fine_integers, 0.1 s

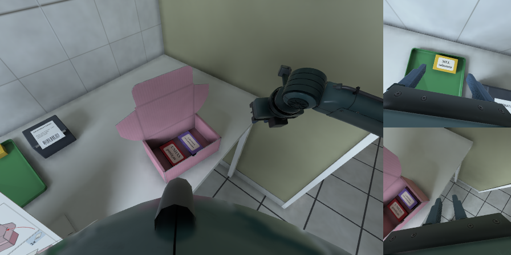R 462 -237 1007, 46 -2 -89, 0 -100 2, 26. L 477 679 920, 35 35 -87, 72 -70 1, 98. Base. Head -4 49. Camera 107 -5 1396, 65 -4 -76, -6 -100 0
46214,-23682,100650,30272,38,7465,2587,47676,67909,91984,-26331,-11162,-7085,9811,0,0,0,-644,8598

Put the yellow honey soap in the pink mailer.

46215,-23695,100668,30273,39,7465,2587,48032,68876,91776,-26213,-11174,-7233,9811,10,8,0,-644,8581
